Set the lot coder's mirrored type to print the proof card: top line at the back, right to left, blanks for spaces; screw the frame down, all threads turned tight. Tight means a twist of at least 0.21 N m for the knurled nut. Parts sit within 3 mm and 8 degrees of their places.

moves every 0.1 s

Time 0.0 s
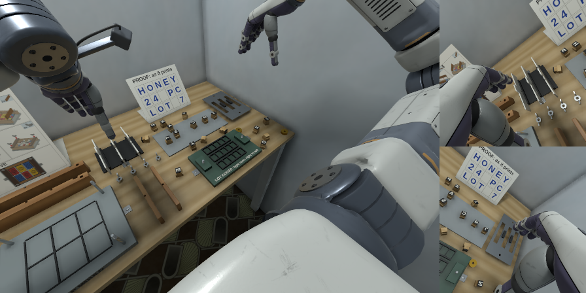C547 R523546376500600500435500576096t515488623i521606624m504606625r487607622l472604602e601538322 L429564327500600500565500424096t515512623i521394624m504394625r487393622l472396602e387535251

hold
R500499500 L500499500
R500495500e500495500 L500495500e500495500
R500489500e500490500 L500489500e500489500
R500484500e500485500 L500484500e500484500
R500480500e500479499 L500480500e500481500
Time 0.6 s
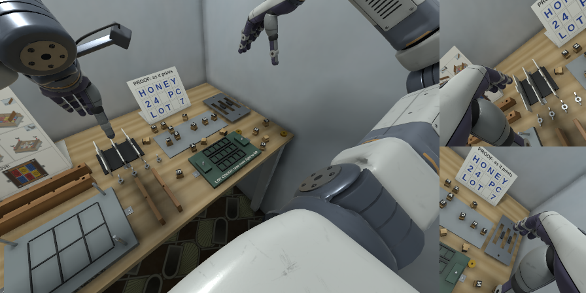C547 R523546375500600500435500576096t515488623i521606624m504606625r487607622l472604602e601537322 L429564327500600500565500424096t515512623i521394624m504394625r487393622l472396602e387534251

R500476500e500474498 L500476500e501478500
R500476500e500474498 L500475500e501478500
R500478500e500477499 L500478500e500479500
R500479500e500479500 L500479500e500479500
R500479500e500479500 L500479500e500479500
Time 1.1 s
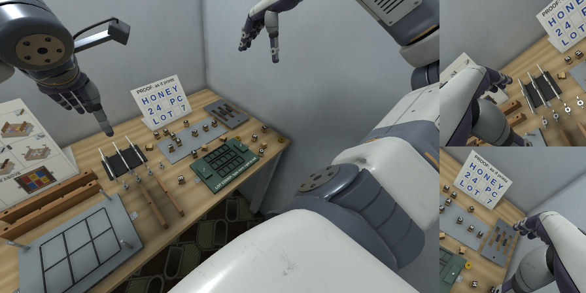C547 R523544376500600500435500576096t515488623i521606624m504606625r487607622l472604602e601536321 L429562327500600500565500424096t515512623i521394624m504394625r487393622l472396602e387534251

R500480500e500481501 L500480500e500480500
R500479500e500479500 L500479500e500479500
R500479500e500479500 L500480500e500479500
R500479500e500480500 L500480500e500479500
R500480500e500481501 L500480500e500480500
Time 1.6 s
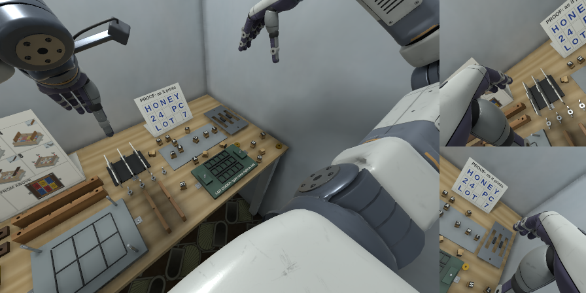C547 R523544376500600500435500576096t515488623i521606624m504606625r487607622l472604602e601535321 L429562327500600500565500424096t515512623i521394624m504394625r487393622l472396602e387533251

R500479500e500479500 L500478500e500479500
R500479500e500478500 L500478500e500479500
R500480500e500479500 L500480500e500479500
R500481500e500481501 L500481500e500480500
R500479500e500479500 L500480500e500479500
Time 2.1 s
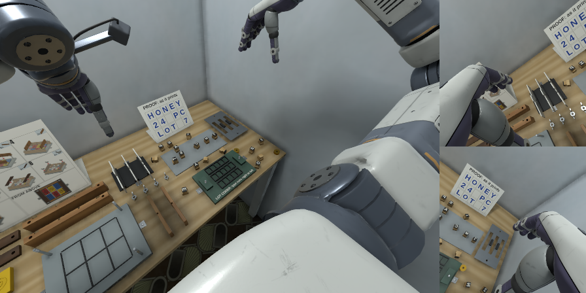C547 R523544376500600500435500576096t515488623i521606624m504606625r487607622l472604602e601536321 L429562327500600500565500424096t515512623i521394624m504394625r487393622l472396602e387534251

R500478500e500478500 L500478500e500478500
R500478500e500478500 L500478500e500478500
R500478500e500478500 L500477500e500478500
R500479500e500479501 L500479500e500479500
R500477500e500477500 L500477500e500477500
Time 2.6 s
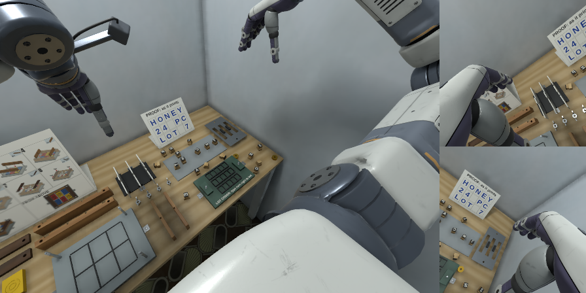C547 R523544376500600500435500576096t515488623i521606624m504606625r487607622l472604602e601536321 L429562327500600500565500424096t515512623i521394624m504394625r487393622l472396602e387534251

R500477500e500477500 L500478500e500477500
R500478500e500478500 L500478500e500477500
R500481500e500483502 L500481500e499480500
R500486500e500489503 L500486500e499483500
R500492500e500493502 L500492500e499489500
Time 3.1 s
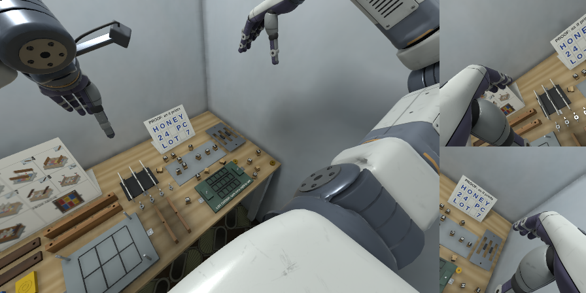C547 R523545376500600500435500576096t515488623i521606624m504606625r487607622l472604602e601537322 L429563327500600500565500424096t515512623i521394624m504394625r487393622l472396602e387534251

Re501498500
hold
hold
hold
hold
R500499500
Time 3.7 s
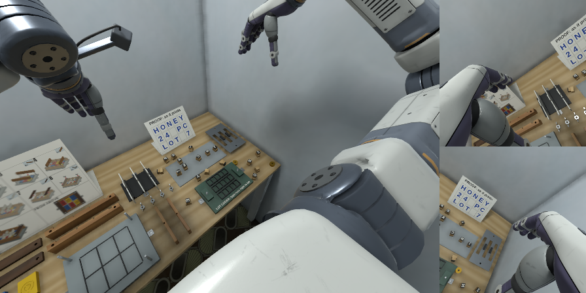C547 R523546375500600500435500576096t515488623i521606624m504606625r487607622l472604602e601538322 L429564327500600500565500424096t515512623i521394624m504394625r487393622l472396602e387535251

Ri499500500m500490500r500497501
Ri497500500m500466493r500476499l501488505
Ri495500500m501445471r501442481l504457504
Ri495500500m502450457r502439455l507437481
Rm502471461r503460449l506449456
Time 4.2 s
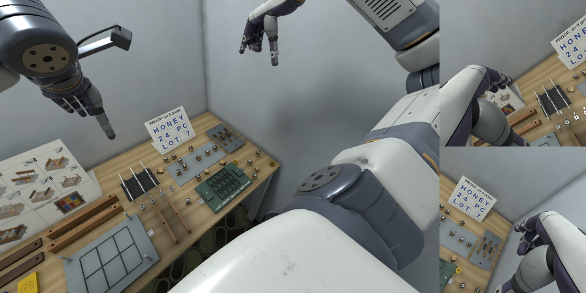C547 R523546376500600500435500576076t515488623i517605624m505553600r488552604l476562606e601538322 L429564327500600500565500424096t515512623i521394624m504394625r487393622l472396602e387535251

Rm501491479l503476456
Rm501497492l501497476
Rm500500494l500501492
Rr500500498l501500498
Rr500500498l500500498
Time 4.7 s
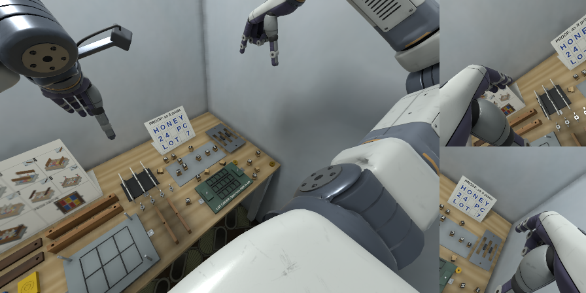C547 R523546376500600500435500576072t515488623i515605624m506544575r490539569l479539562e601538322 L429564327500600500565500424096t515512623i521394624m504394625r487393622l472396602e387535251

Rr500500498l500500498
R500501501r500500498
R500503504499501501500
R500508509498502503500r500501499
R499515516497503505500
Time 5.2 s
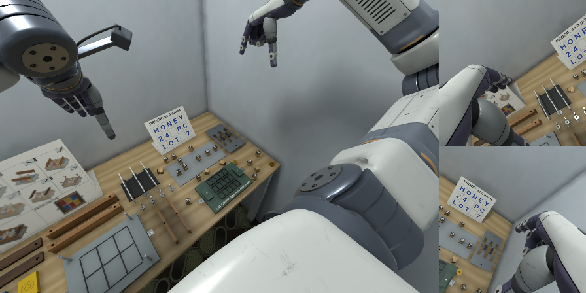C547 R523548378497600498437500577072t515488623i515605624m506544574r490540566l479539560e601540323 L429564327500600500565500424096t515512623i521394624m504394625r487393622l472396602e387535251

R498522523495504507500e498521508
R496530529494506508500e495522510
R493538532493507509500e494528513
R489547534492507509500e489534516
R482554535492507508500e484538519
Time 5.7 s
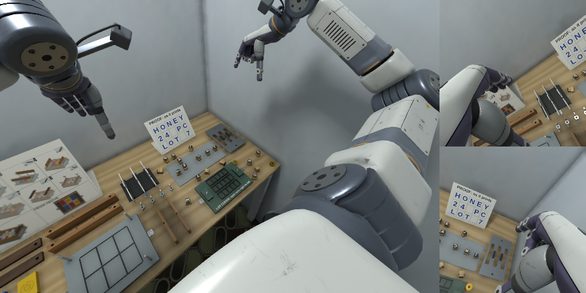C547 R519566393482598487445501584072t515488623i515605624m506544574r490540566l479539560e598553329 L429564327500600500565500424096t515512623i521394624m504394625r487393622l472396602e387535251

R475563535491507507500e479539519
R466569533491506506500e473539520
R458575528492505505500e469536520
R449579521493504503500e463536520
R441580513494502501500e457536519
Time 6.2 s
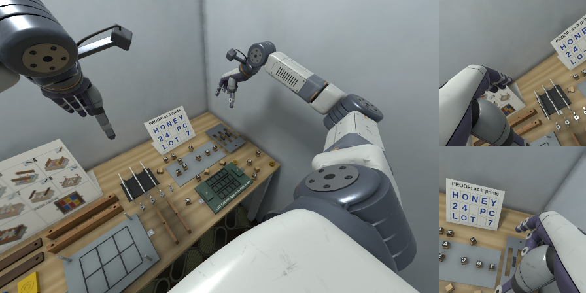C547 R498603406472593474452510587072t515488623i515605624m506544574r490540566l479539560e583572339 L429564327500600500565500424096t515512623i521394624m504394625r487393622l472396602e387535251

R434578506496500499500e451531519
R430574499498498497500e447525518
R428568492501496495500e445520515
R428561487504494494500e444516512
R430552484506492494500e443511510
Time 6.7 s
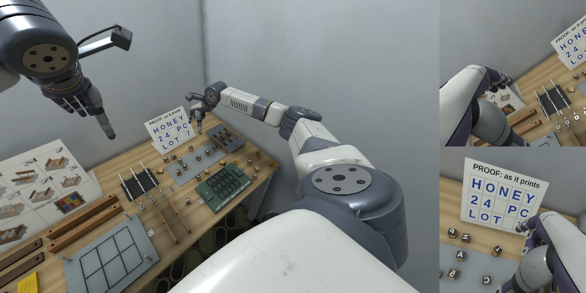C547 R464638403481594472447514584072t515488623i515605624m506544574r490540566l479539560e556585347 L429564327500600500565500424096t515512623i521394624m504394625r487393622l472396602e387535251

R434543482508491493500e444506507
R438535482510490494500e446502504
R444527484512490494500e450499502
R452520486512491495500e456497500
R458513488511491496500e461497498
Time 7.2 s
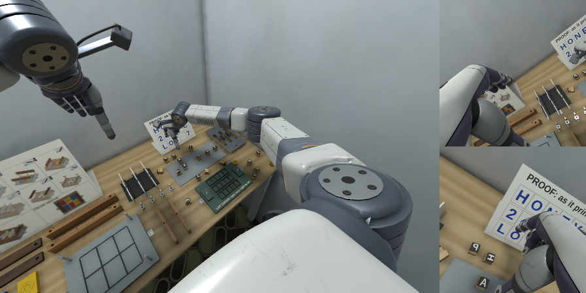C547 R436653396495599487435507575072t515488623i515605624m506544574r490540566l479539560e530586350 L429564327500600500565500424096t515512623i521394624m504394625r487393622l472396602e387535251

R465508490510492496500e466494497
R471505492509493497500e472494497
R478503494508494498500e479495498
R485502497506496499500e486497498
R491500499503498499500
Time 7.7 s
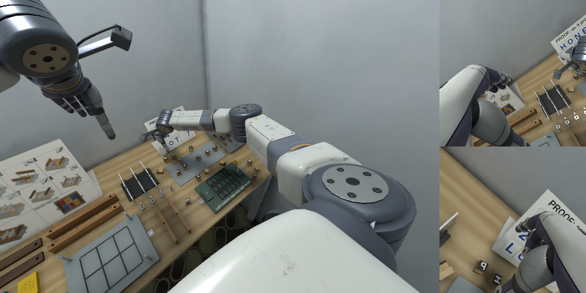C547 R424656393500600500427500569072t515488623i515605624m506544574r490540566l479539560e517584348 L429564327500600500565500424096t515512623i521394624m504394625r487393622l472396602e387535251

R497500500501499500500
hold
hold
hold
hold
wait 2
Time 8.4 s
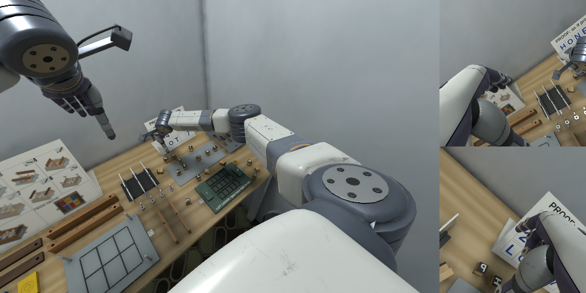C547 R424656393500600500427500568072t515488623i515605624m506544574r490540566l479539560e516584348 L429564327500600500565500424096t515512623i521394624m504394625r487393622l472396602e387535251

R500502500t500503501i500494501
R500504500t500512502i500483502
R500506499t500511501i500483501
R499507499t500513500i500486500
R499510500t500509500i500489500
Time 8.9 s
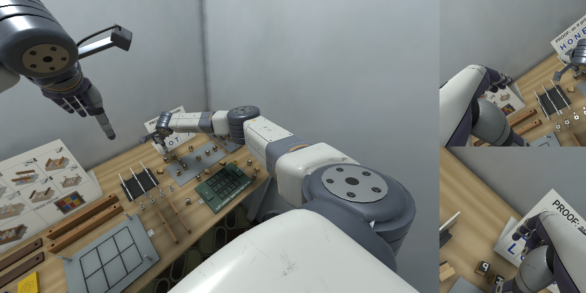C547 R423658393500600500427500568048t515502624i515586625m506544574r490540566l479539560e515585347 L429564327500600500565500424096t515512623i521394624m504394625r487393622l472396602e387535251

R500513500t500511500i500487500
R500516500t500513500i500488500
R500518500t500511500i500495500
R500518500t500510500i500496500
R500518500t500501500i500496500
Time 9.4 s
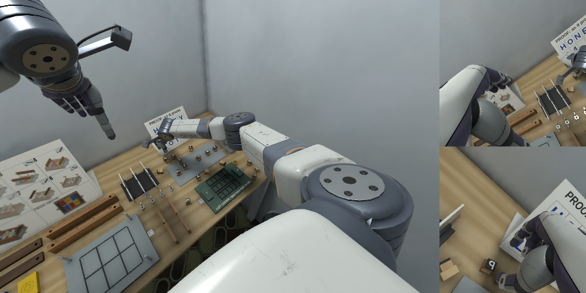C547 R423667393500600500427500568026t515517625i515574625m506544574r490540566l479539560e512589345 L429564327500600500565500424096t515512623i521394624m504394625r487393622l472396602e387535251

R500518500t501514497i502481496m500500498r500500498l500501498
R500518500t500504500i500499500m500499500r499500500l500501500
R500516500t501515497i501488497m500500499r500500499l500500499
R500514500t499497501i498509502m500500501r500500501l500500501
R500510500
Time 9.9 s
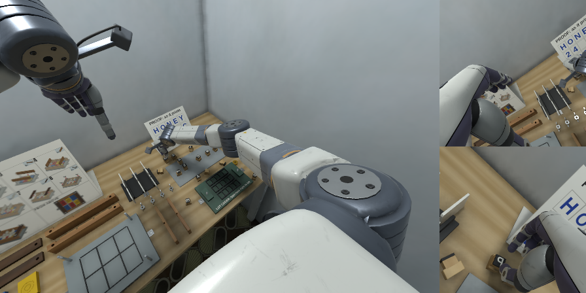C547 R423675393500600500427500568013t516526623i516566624m506544574r490540566l478539559e509593342 L429564327500600500565500424096t515512623i521394624m504394625r487393622l472396602e387535251

R500507500i499509502
R500506501
R500506500l501500500
hold
R500502500
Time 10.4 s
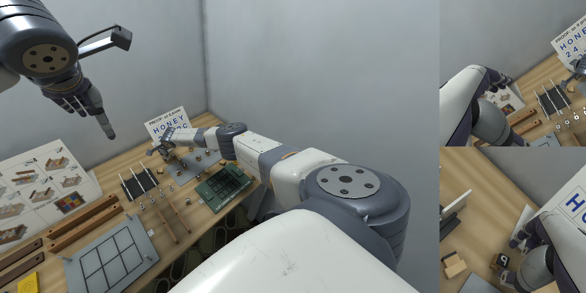C547 R424677393500600500427500568021t515521624i515572626m506544574r490540566l479539560e507595340 L429564327500600500565500424096t515512623i521394624m504394625r487393622l472396602e387535251

R500502500
R500502500
hold
hold
hold
R500506500t500505500i500494500
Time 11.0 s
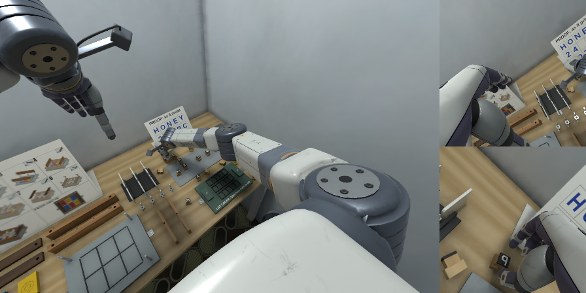C547 R423678393500600500427500568021t515521624i515572626m506544574r490540566l479539559e507595340 L429564327500600500565500424096t515512623i521394624m504394625r487393622l472396602e387535251

R501511500
R501512499t500505500i500494500
R500507500t500504500i500493500
Rt500504500i500494500
R500501500t500504500i500493500
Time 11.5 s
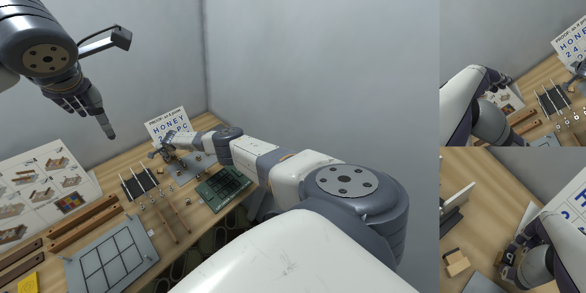C547 R424682393500600500427500568009t515528624i515561626m506544574r490540566l479539559e504597338 L429564327500600500565500424096t515512623i521394624m504394625r487393622l472396602e387535251

Rt500504500i501493500
R500500500t500504500
R500495500t500505499i501494498
R501488499t501510497i502490496m500500497r500500497l500500498
R506474497500501500500t502515495i503485494e524484520
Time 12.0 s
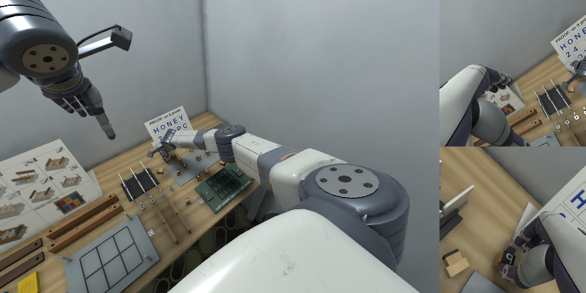C547 R424679393500600500427500568006t515530625i516558626m506544573r490540565l479539558e506596339 L429564327500600500565500424096t515512623i521394624m504394625r487393622l472396602e387535251

R513465493i502486494m500500497r500500497l501500497
R527468486500501500500t502516495i502485494m500500497r500500497
R539479479500502500500m500500497r500500497l501501498
R551490473500503500500t502515496m500500497r500500497l500500498
R556497469499503500500e564495505
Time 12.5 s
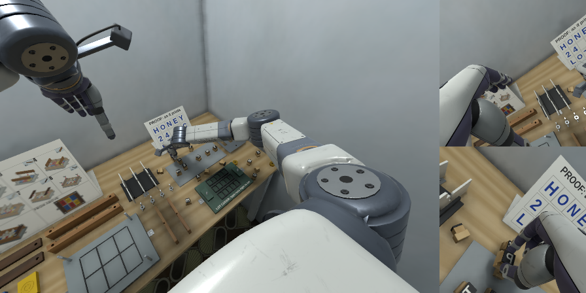C547 R441667384500600501430499571005t515530624i516558625m506544568r490540561l479540555e531589348 L429564327500600500565500424096t515512623i521394624m504394625r487393622l472396602e387535251

R560500467499503500500i502485495m500500497r500500497l500500498e563494500
R560501466499503499500e560494495
R561501466499503499500e558491492
R560501467499503500500m500500497r500501498l500501498
R561501467500503500500
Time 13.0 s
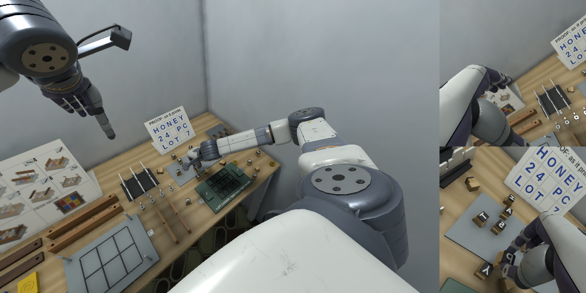C547 R472667367500600501434499575006t515530624i516558626m506544565r490540558l479540552e562585346 L429564327500600500565500424096t515512623i521394624m504394625r487393622l472396602e387535251

R559501467500503500500
R554501470499503499500m500501498r499501499l500501499
R547502474499503499500
R533506482
R520512489r500502499
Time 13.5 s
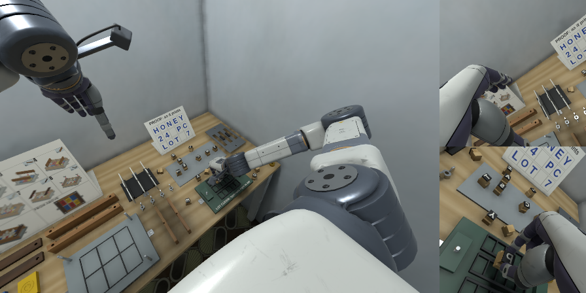C547 R493668355500600501437499578006t515530624i516558626m506545562r490541556l478542551e582579338 L429564327500600500565500424096t515512623i521394624m504394625r487393622l472396602e387535251

R509515495
R503515498
R500511500
R500507501
hold
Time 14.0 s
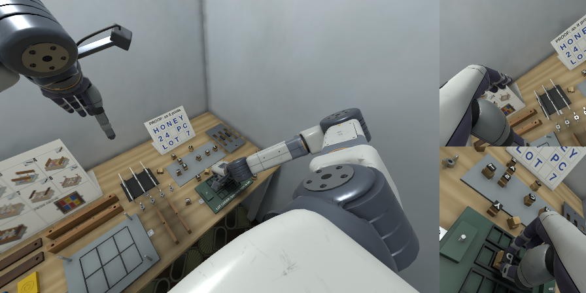C547 R496674353500600500437500578006t515530624i516558626m506545562r490543556l478542551e582581337 L429564327500600500565500424096t515512623i521394624m504394625r487393622l472396602e387535251

hold
hold
hold
R500502501500501501500e497499502
R500504501
R500506501499501501500
